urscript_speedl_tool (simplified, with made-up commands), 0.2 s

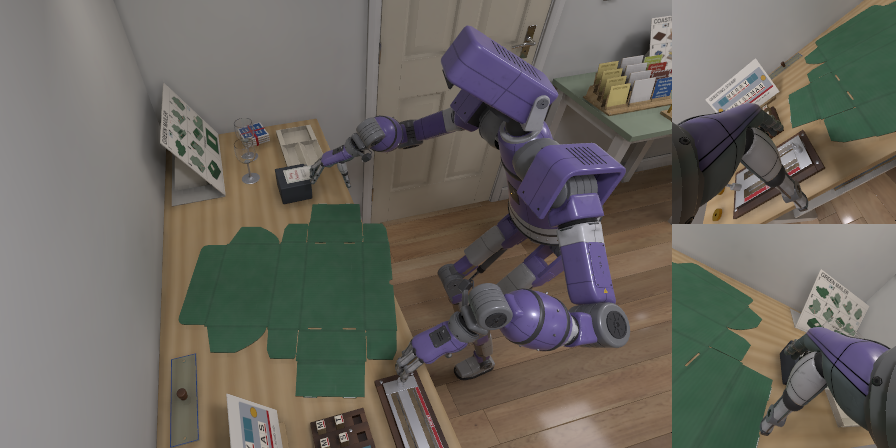R -37 894 1077, -10 99 -3, -99 -10 11, 96, tips 15 -12 123, 21 106 124, 4 106 125, -13 107 122. L 179 900 451, 0 100 0, 97 0 26, 96, tips 15 12 123, 21 -106 124, 4 -106 125, -13 -107 122. Base. Camera 1820, -2 71 70, 100 2 0

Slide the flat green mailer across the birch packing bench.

right: speedl(in_tool([0.179, -0.009, -0.032, 0.08, -0.08, -0.22]), a=5)
right: rq_move(0)
right: set_thumb([0.000, 0.000, 0.000])
right: set_index([0.000, 0.000, 0.000])
right: set_middle([0.000, 0.000, 0.000])
right: set_ring([0.000, 0.000, 0.000])
left: speedl(in_tool([0.000, 0.000, 0.000, 0.00, 0.00, 0.00]), a=5)
left: rq_move(0)
left: set_thumb([0.000, 0.000, 0.000])
left: set_index([0.000, 0.000, 0.000])
left: set_middle([0.000, 0.000, 0.000])
left: set_ring([0.000, 0.000, 0.000])
set_base([0.000, 0.000, 0.00])
